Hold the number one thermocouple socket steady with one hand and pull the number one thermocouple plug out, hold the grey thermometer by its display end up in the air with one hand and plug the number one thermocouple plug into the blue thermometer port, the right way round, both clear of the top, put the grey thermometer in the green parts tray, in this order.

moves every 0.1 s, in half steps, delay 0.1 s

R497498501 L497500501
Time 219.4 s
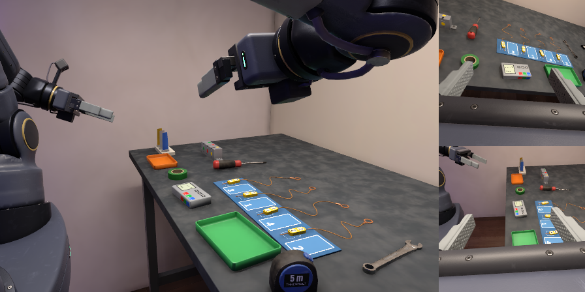C516 R510510360463533587591495541110e460466287 L435536450591537518527476407110e387456388

Le512498503
Le534498506
L498498499e548498510
Le552498515
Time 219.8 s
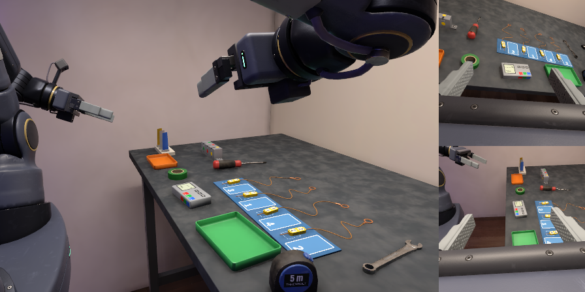C516 R510510360463533587591495540110e460466287 L435536450591537518528476407110e390456389

R498500499 Le551500517
Le550502518
Le550504518
Le549506520
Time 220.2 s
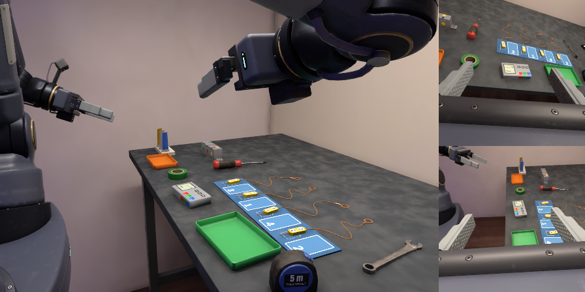C516 R510510360463533587591495540110e460466287 L435536450591537518528477407110e401456392

Le549508520
Le549510523
L502500501500500500460e548510522
L524512498501500503460e525508497
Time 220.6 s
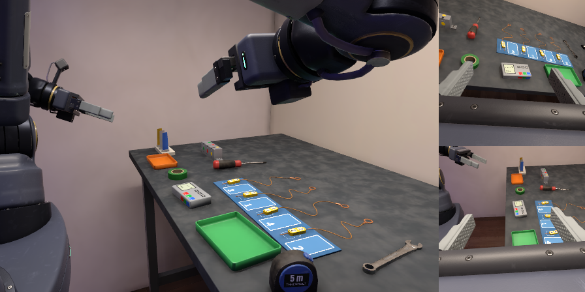C516 R510510360463533587591495540110e460466287 L435536450591537518528476407110e412457396

L550526495503500507460e509508470
L574534493504502509500e503508460
L585540495504502512500e508508463
L591544492503500514460e514510469
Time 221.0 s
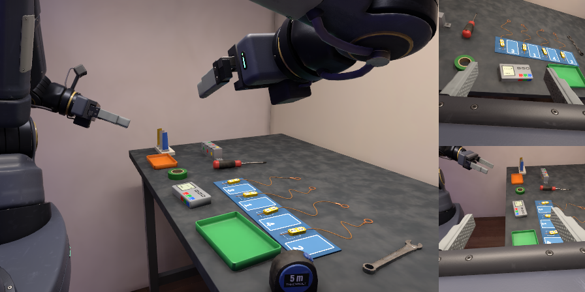C516 R510510360463533587591495540110e460466287 L448542449589541517528480406089e416459393

L590544491503500514460e522512476
L590544491504500512468e536518480
L593544493504500512500e554528477
L593544493504500512500e564536468
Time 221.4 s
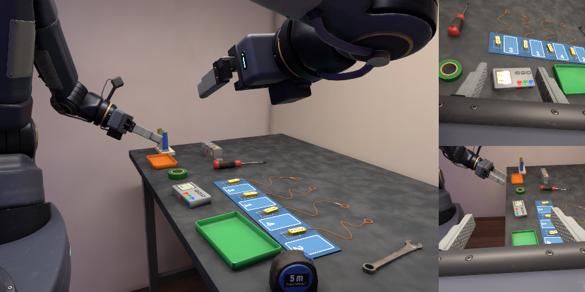C516 R510510360463533587591495540110e460466287 L467552448585549518529485405065e421462388

L594544492504500512500e566542465
L591544492503500514500e561546465
L593544493503500514500
L593542493504502512500
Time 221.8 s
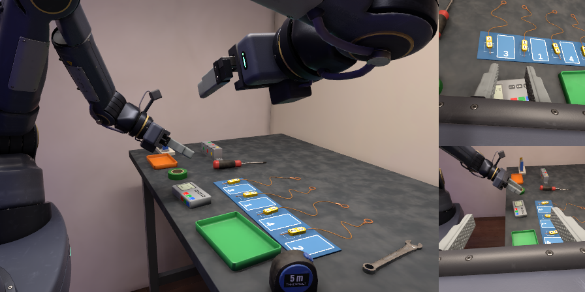C516 R510510360463533587591495540110e460466287 L487561446580557519530490405038e434470381

R497498501 L593542493504502512500
L586538494504500512500
L579536494504500512500
L567530494504500509500
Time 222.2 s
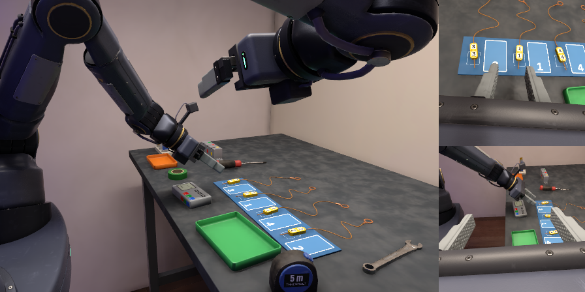C516 R510510360463533587591495540110e460466287 L507571444574564521530496405038e444480378

L556524496503500507500
L544518496501502505500
L534514497502502504500
L519506500
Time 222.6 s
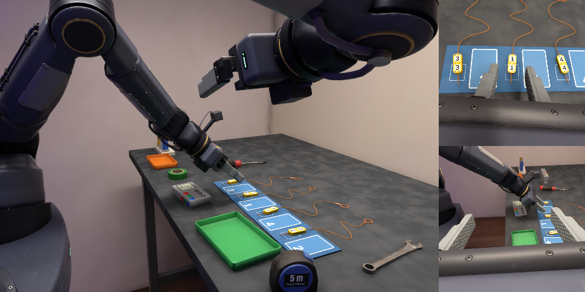C516 R510510360463533587591495540110e460466287 L518576443571567521529499404038e449485378

hold
L497498501500500500500
hold
hold
L502510504
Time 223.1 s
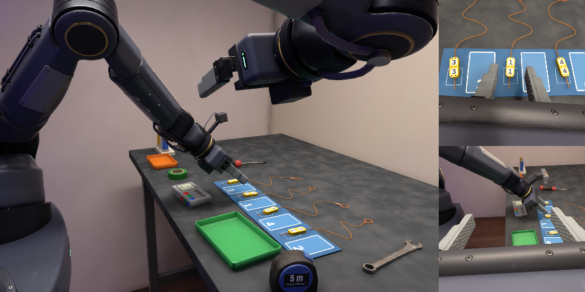C516 R510510360463533587591495541110e460466287 L520577443571567522529500404038e451486378

L509524505e523532493
L513534506e534560474
L512534507e537580459
L509530505e531582460
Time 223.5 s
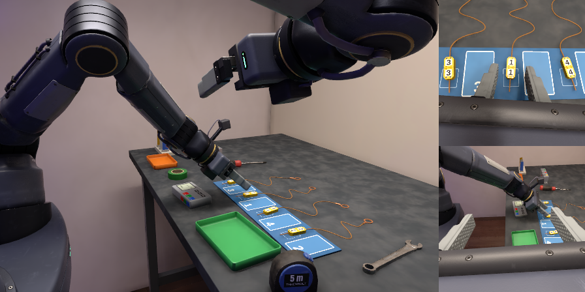C516 R510510360463533587591495540110e460466287 L522582444571567522529500404038e455492376

L504528505e523572465
L503518502e515548479
L500510500500498500500e507524492
L498506499
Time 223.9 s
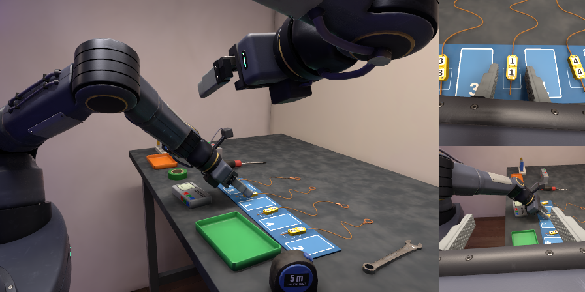C516 R510510360463533587591495541110e460466287 L524587445571567522529500404038e460507369

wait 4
L497498501500500500462
hold
hold
hold
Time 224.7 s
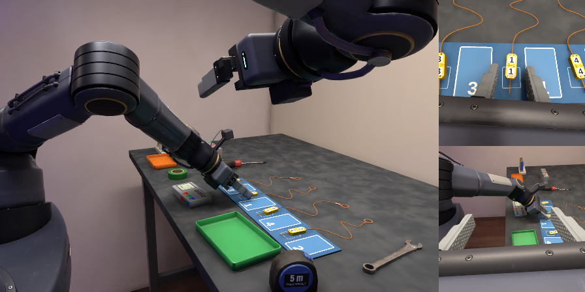C516 R510510360463533587591495541110e460466287 L524588444570568522530500405038e460508369

hold
hold
hold
hold
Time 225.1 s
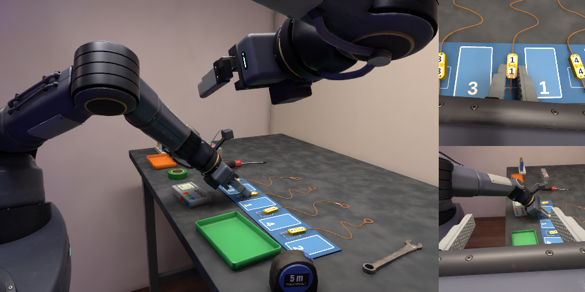C516 R510510360463533587591495541110e460466287 L524588444570568522530500405015e460508368

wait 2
R497498512498498499460 L499490502
R499498532495496497460 L498472503498502499500e492466516
R498498553491492495460 L496450502498504499500e479430531
R498496569490490494500 L493428500500508500500e461402544
R500496577487490494460 L490412497500510500500e449402537
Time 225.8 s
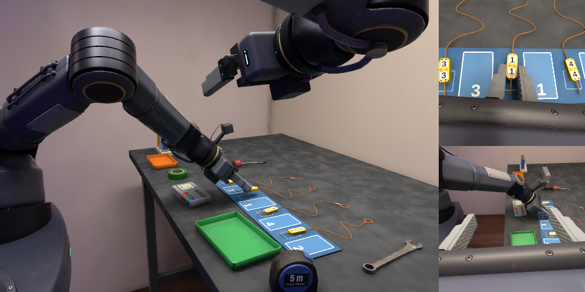C516 R511510366461536585590495544097e463467289 L524583445571567521529500404015e458500372

R501498580487490494460 L487400494500514500500e443412529
R500498577487490494468 L485400493500514500500e443426521
R501496580488490493500 L485396493500516500500e439432519
R501496580488490493500 L485398493500516500500e441444516
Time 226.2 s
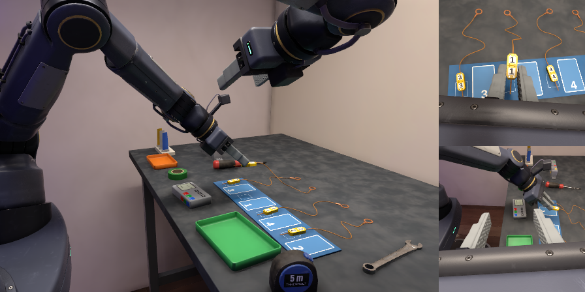C516 R511509382456546577586496551055e470469298 L521563444572567514520500402015e446481378

R502498578487490494500 L482400491500516500500e443454510
R502498574487490494500 L477402488500516500500e444460508
R501498568488490493500 L469404486500518500500e442462507
R499498563490492494500 L458410481500520500500e440466506
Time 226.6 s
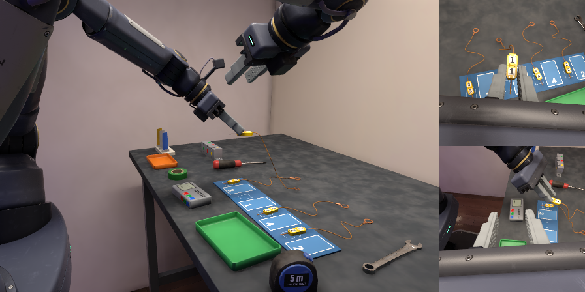C516 R512509399452555569581498558038e477473312 L518541442574567506508500400015e432470380

R499498556491494495500 L448424478498522499500e439470505
R500498547493494496500 L445436476498522499500
R500498542495494497500 L443448475500520500500
R500498535495494497500 L449460476500516500500
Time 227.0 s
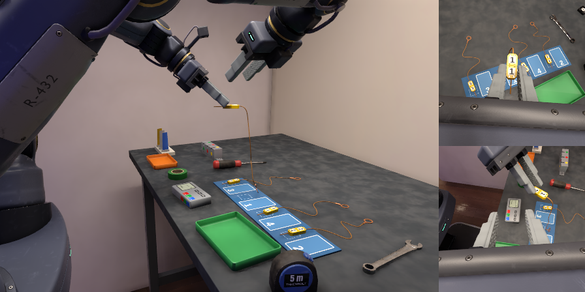C516 R513509411451562561577499563038e481479325 L507525438574567494492500400015e418463381

R501498526495496497500 L456470480500514500500
R499498518 L467478485500512500500
L485488491
R497498501500500500500
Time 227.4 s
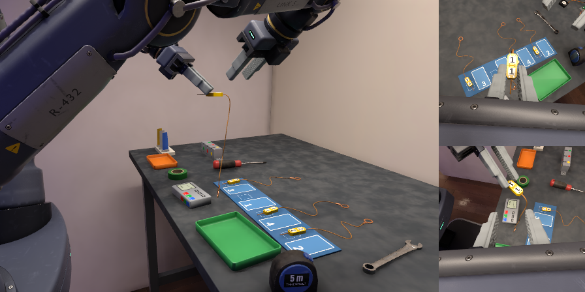C516 R513509417450564558575500566038e483483333 L498518434573567487482500402015e409460381

hold
L498500499
hold
hold
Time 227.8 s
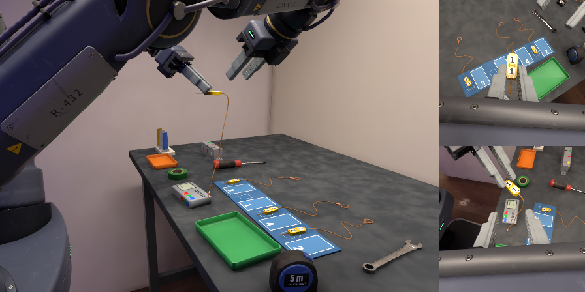C516 R513509417450564558575500566038e483484334 L498517433573567486482500402015e408460381

hold
hold
hold
hold
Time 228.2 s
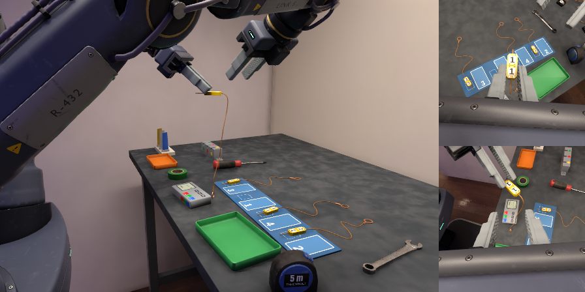C516 R513509417450564558575500566038e483484334 L498517433573567486482500402015e408460381

hold
hold
hold
hold
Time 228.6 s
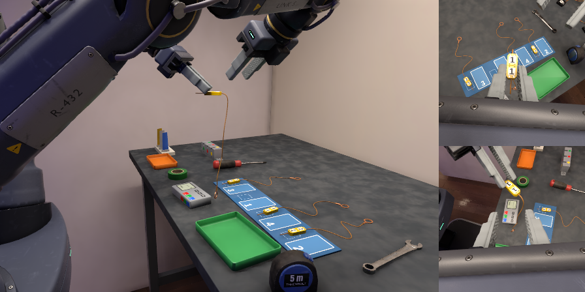C516 R513509417450564558575500566038e483484334 L498518433573567486482500402015e408460381

hold
hold
hold
hold
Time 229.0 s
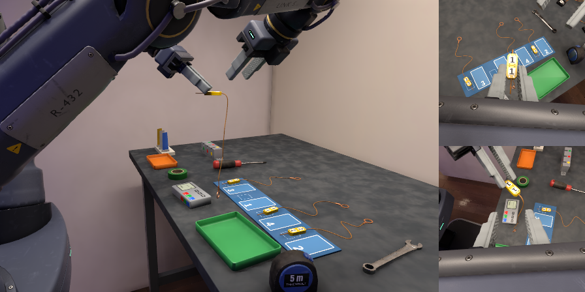C516 R513509417450564558575500566038e483484334 L498518433573567486482500402015e408460381

hold
hold
hold
hold
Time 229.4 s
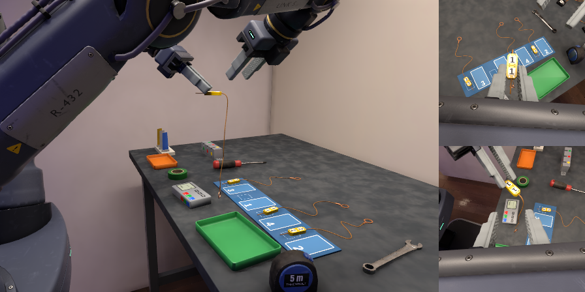C516 R513509417450564558575500566038e483484334 L498518433573567486482500402015e408460381

hold
hold
hold
hold
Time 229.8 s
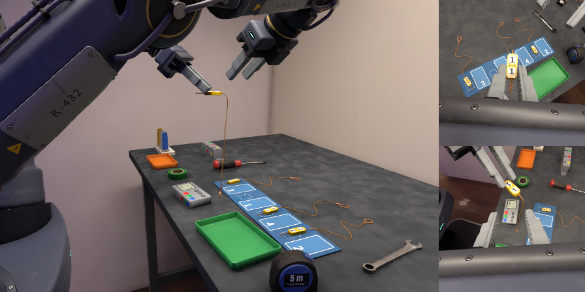C516 R513509417450564558575500566038e483484334 L498518433573567486482500402015e408460381

hold
L495492497500502500500
L492480493500504500500
L489466491500508500500e476490516
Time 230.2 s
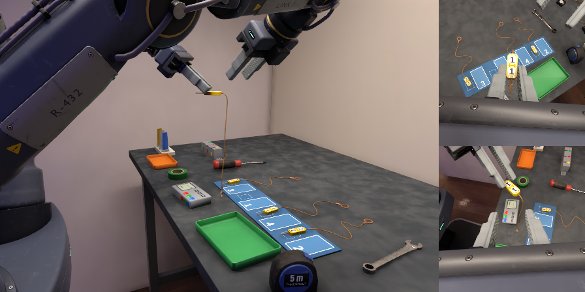C516 R513509417450564558575500566038e483484334 L498517433573567486481500402015e408460381

L484454488500512500500e460484532
L479446488500516500500e449482542
L477444488500518500500e447482549
L475446492500520500500e443484564
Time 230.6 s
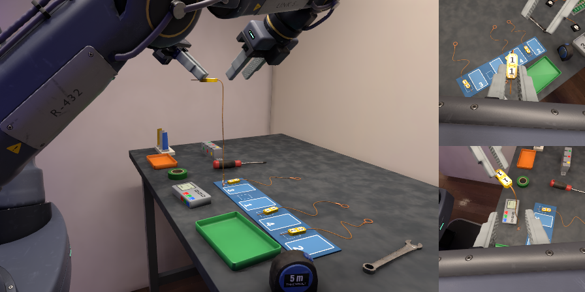C516 R513509417450564558575500566038e483483334 L495508431571567480473500404015e400457386

L475452499500520500500e443486575
L476462504500518500500e444492588
L481472507500518500500e448498597
L486480508500518500500e455506606
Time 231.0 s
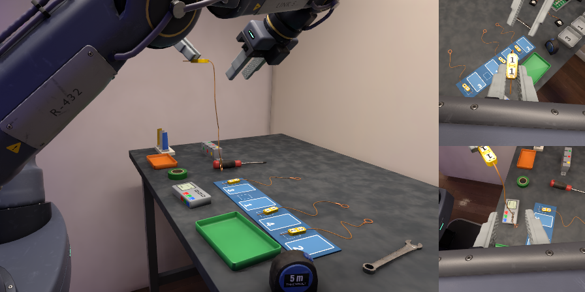C516 R513509417450564558575500566038e483483334 L490498431567568470460500408015e388454401

L492490509500518500500e466512606
L498500508500516500500e479518597
L502506508500514500500e490520585
L508512507500514500500
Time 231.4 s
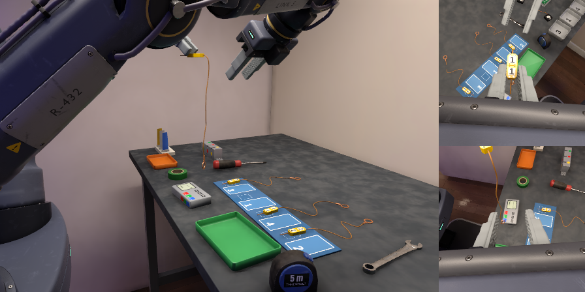C516 R513509417450564558575500566038e483483334 L489496433563568462448499414015e380456423

L511520505501516498500
L518526501501516498500e521518557
L523532497500516500500e532518555
L529540492500518500500e542520551
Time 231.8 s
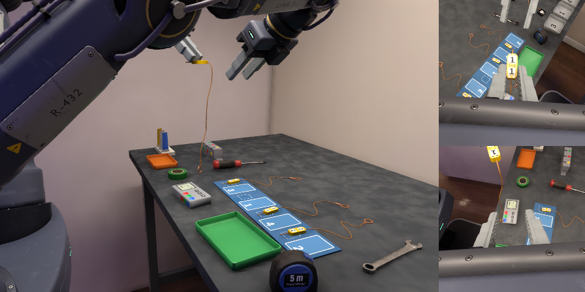C516 R513509417450564558575500566038e483484334 L492501435559567455439500421015e382461437

L531548491501518498500e545520549
L531548484500518500500e545520541
L528544482500514500500e543518533
L521532485501510498500
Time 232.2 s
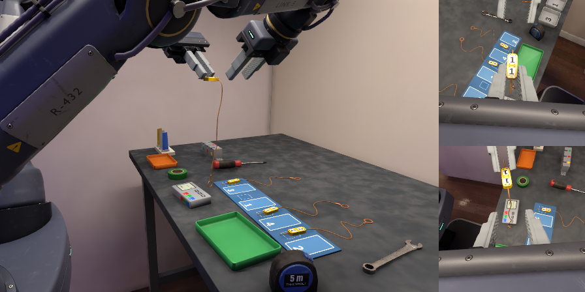C516 R513509417450564558575500566038e483483334 L498511433551568447429500430015e392465447

L512522488501508498500
L505510491
hold
hold
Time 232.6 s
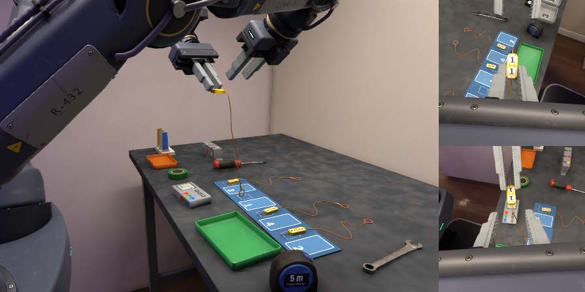C516 R513509417450564558575500566038e483483333 L502516431549567444425500434015e396467450

hold
hold
hold
L497496498
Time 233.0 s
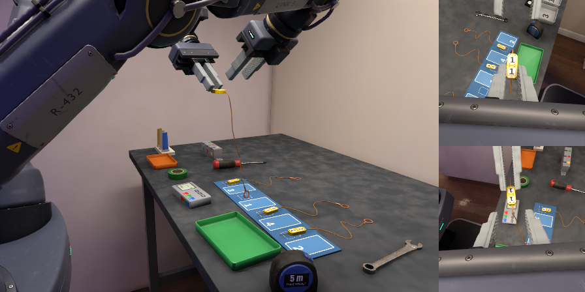C516 R513509417450564558575500566038e483483333 L502516430549567444425500434015e396467450

hold
L498498496
hold
hold
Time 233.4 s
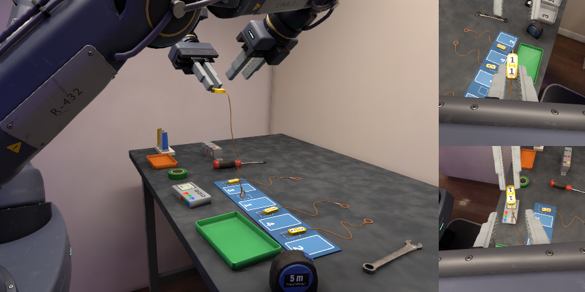C516 R513509417450564558575500566038e483483334 L502516430549567444425500434015e396467450

hold
hold
hold
hold
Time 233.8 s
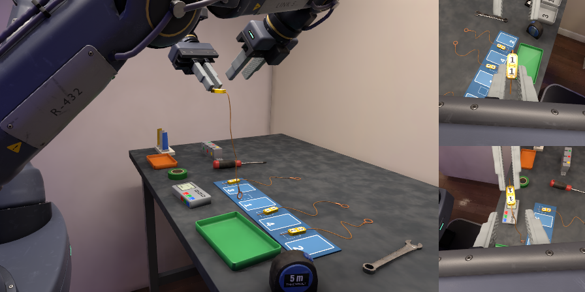C516 R513509417450564558575500566038e483483334 L502516430549567444425500434015e396467450

hold
hold
hold
hold
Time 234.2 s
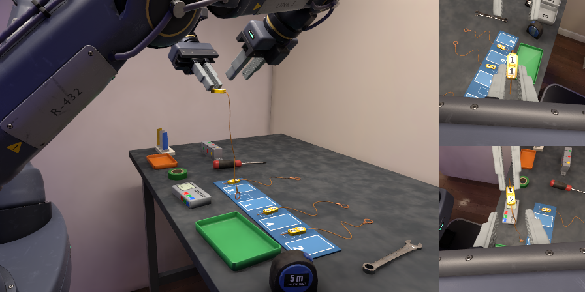C516 R513509417450564558575500566038e483483334 L502516430549567444425500434015e396467450

hold
hold
hold
hold
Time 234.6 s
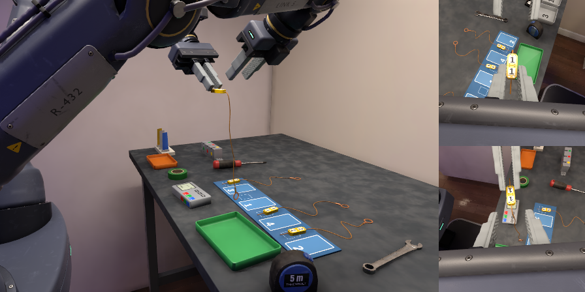C516 R513509417450564558575500566038e483483334 L502516430549567444425500434015e396467450

hold
hold
hold
hold
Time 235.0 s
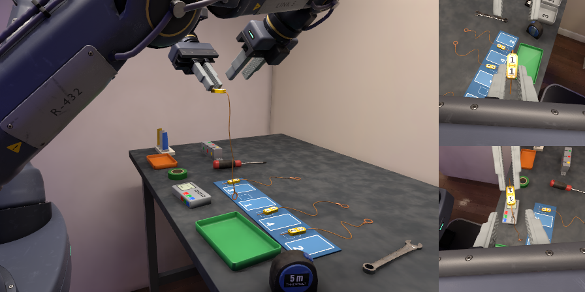C516 R513509417450564558575500566038e483483334 L502516430549567444425500434015e396467450

hold
hold
R498500499
R491508506
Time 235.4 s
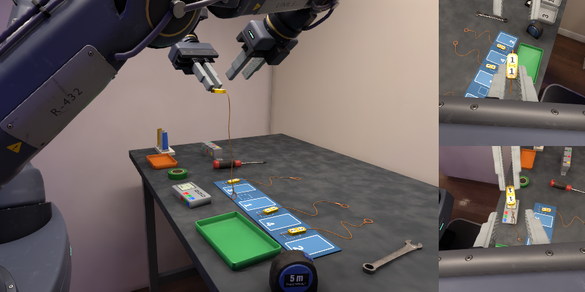C516 R513509417450564558575500566038e483483334 L502516430549567444425500434015e396467450

R481518516
R472524523
R470528526
R473526526
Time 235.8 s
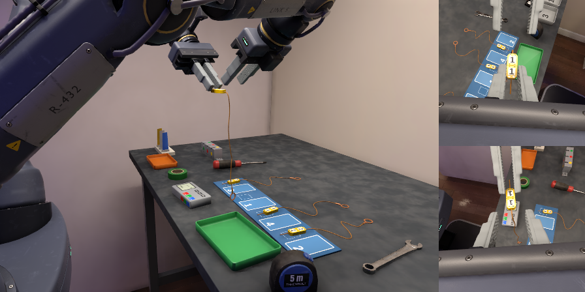C516 R510512421450564558575500566038e482482334 L502516430549567444425500434015e396467450

R478520522
R483516513
R489510507
R493504503
